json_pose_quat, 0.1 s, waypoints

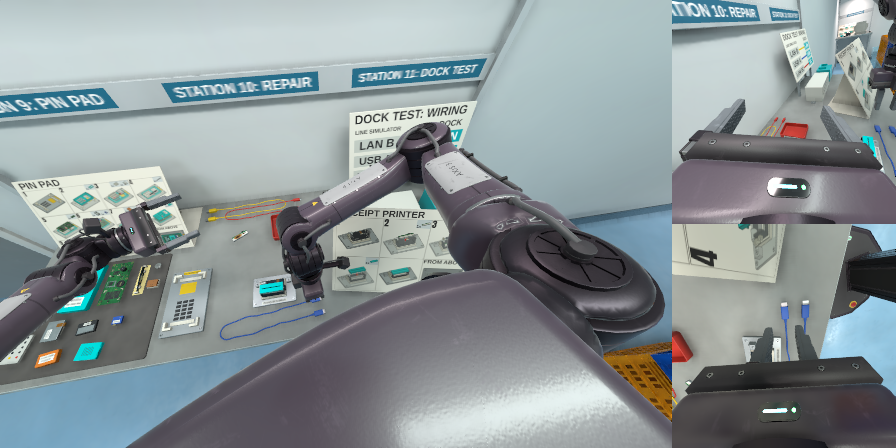R 332 -92 108, 0 0 -100, -97 26 0, 31. L 622 120 277, 9 -99 -7, -96 -7 -28, 110. Base. Camera 120 -43 752, 48 -29 -83, -51 -86 0
{"right": {"position": [0.332, -0.092, 0.108], "rotation": [0.001, -0.610, 0.792, 0.001], "gripper": 0.031}, "left": {"position": [0.622, 0.120, 0.277], "rotation": [0.382, 0.464, -0.567, 0.564], "gripper": 0.110}, "base": [0.000, 0.000, 0.000]}

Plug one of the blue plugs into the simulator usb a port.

{"right": {"position": [0.331, -0.088, 0.110], "rotation": [-0.001, -0.610, 0.792, -0.001]}, "left": {"position": [0.621, 0.127, 0.276], "rotation": [0.382, 0.463, -0.566, 0.565]}, "base": [-0.001, 0.002, 0.001]}
